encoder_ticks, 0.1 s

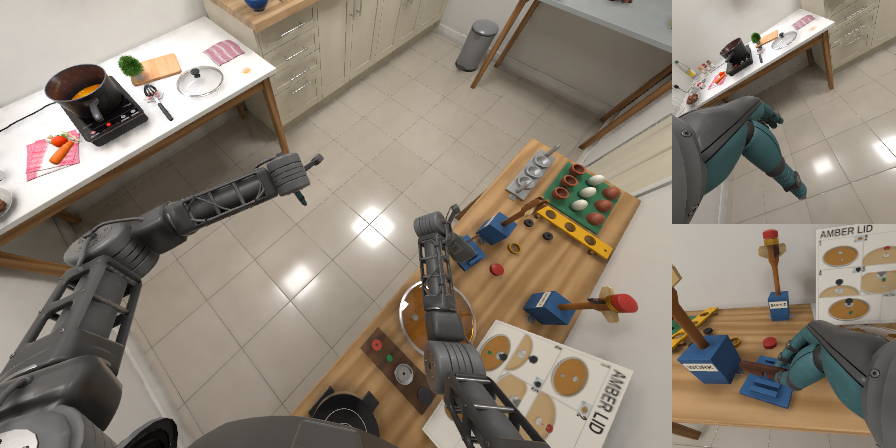R joints 18 1 -6 69 -47 -98 154, 531 -388 94, 42 -45 -78, -74 -67 -1, 1, tips 15 38 124, 24 55 125, 6 54 125, -10 41 60. L joints 54 39 -66 104 33 -103 113, 552 207 257, 3 -14 -99, -52 -85 10, 96, tips 15 12 123, 21 -106 124, 4 -106 125, -13 -107 122. Torso joints 493. Base. Camera 218 10 853, 39 6 -92, 16 -99 0
2253,2057,1984,2835,1510,932,3797,1,15,38,124,24,55,125,6,54,125,-10,41,60,2666,2497,1292,3228,2418,871,3330,96,15,12,123,21,-106,124,4,-106,125,-13,-107,122,493,0,0,2048

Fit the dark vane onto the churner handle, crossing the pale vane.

2220,2062,1966,2972,1500,848,3731,0,16,51,119,22,48,123,6,48,122,-10,42,57,2666,2497,1292,3228,2418,871,3330,96,15,12,123,21,-106,124,4,-106,125,-13,-107,122,493,0,0,2048
